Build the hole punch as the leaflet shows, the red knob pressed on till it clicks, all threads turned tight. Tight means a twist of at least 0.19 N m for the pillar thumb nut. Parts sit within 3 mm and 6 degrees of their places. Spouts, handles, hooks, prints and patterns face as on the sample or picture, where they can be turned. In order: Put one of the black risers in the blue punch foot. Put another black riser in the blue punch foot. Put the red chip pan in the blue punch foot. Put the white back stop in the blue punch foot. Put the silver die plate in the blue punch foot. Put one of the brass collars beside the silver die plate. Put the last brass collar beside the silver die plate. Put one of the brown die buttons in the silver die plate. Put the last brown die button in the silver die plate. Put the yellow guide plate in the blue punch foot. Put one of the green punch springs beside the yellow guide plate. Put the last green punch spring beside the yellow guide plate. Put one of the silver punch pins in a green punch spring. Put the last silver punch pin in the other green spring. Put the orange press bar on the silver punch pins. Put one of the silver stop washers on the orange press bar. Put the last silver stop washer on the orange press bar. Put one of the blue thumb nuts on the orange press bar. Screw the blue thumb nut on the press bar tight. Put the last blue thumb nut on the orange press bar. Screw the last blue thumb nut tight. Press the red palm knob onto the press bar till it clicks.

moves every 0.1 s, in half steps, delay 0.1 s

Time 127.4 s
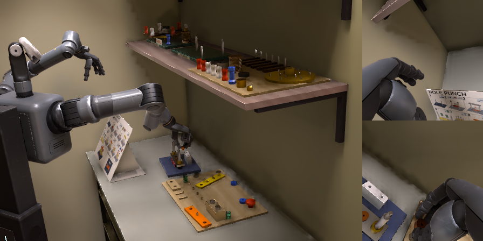C519 R488695733499600500594501533014t516532623i525561624m506563624r487542557e467606642 L385612775500600500451499413096t517513622i529394623m506393625r482393621e292605762

R467510594
R470536587
R474560576
R482576557
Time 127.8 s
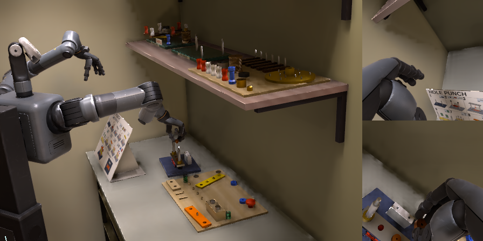C519 R481696754499600500594501533014t516532623i525561624m506563624r487542557e463610661 L385612775500600500451499413096t517513622i529394623m506393625r482393621e292605762

R491580529e478546545
R496570509
R500548500
R501528496
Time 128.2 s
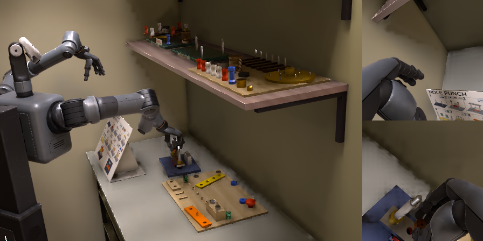C519 R478713762499600500594501533014t516532623i525561624m506563624r487542557e458621673 L385612776500600499451499413096t517513622i529394623m506393625r482393621e292605762

hold
hold
hold
R500506500501500498500
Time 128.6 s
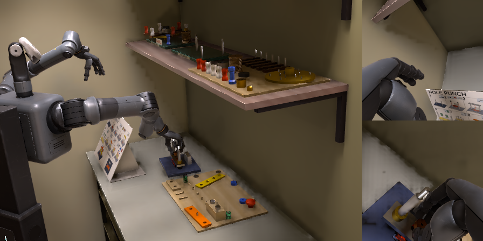C519 R478716762500600500594500533014t516532623i525561624m506563624r487542557e457623673 L385612775500600499451499413096t517513622i529394623m506393625r482393621e292605762

R500512500500500496500
R500516500
R500512500
R500506500
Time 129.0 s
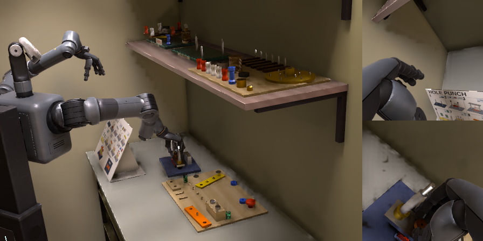C519 R478719762502600500594499533014t516532623i525561624m506563624r487542557e457625674 L385612775500600499451499413096t517513622i529394623m506393625r482393621e292605762

hold
hold
R500500500t500505499m500497499r500501499
R500502500t500502500i500499500m500499500r500500499
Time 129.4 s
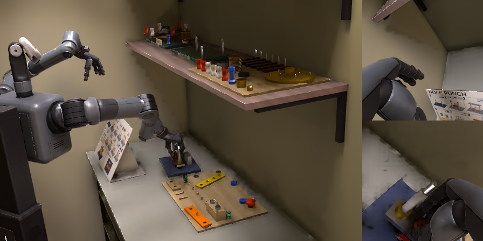C519 R478719762502600500594499533014t516532623i525561624m506563624r487542557e457625674 L385612775500600499451499413096t517513622i529394623m506393625r482393621e292605762

Rt500499500i500501500m500501500r500499500
R500498500t500499500i500502500r500499501
R500488500t500498500i500502500m500502500
R500476500t500498500i500503500m500503500
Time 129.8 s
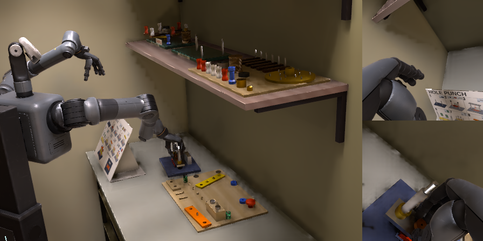C519 R478719762502600500594499533017t516530623i525563625m506564625r487542557e456626674 L385612775500600499451499413096t517513622i529394623m506393625r482393621e292605762

R498472499t500496500i500505500m500504500r500500501
R499474497r500499504
R501484498r500499505
Rt501498500r500499506
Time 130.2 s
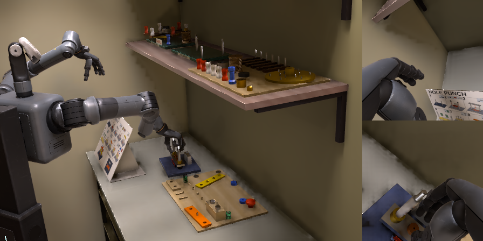C519 R478714762502600500594498534025t516527623i525568625m506568625r487541560e458622673 L385612775500600499451499413096t517513622i529394623m506393625r482393621e292605762

Rr500499505
hold
Ri500501500r500500502
Rt500496501i501506501m500497498
Rt500484502i502518502m500484486
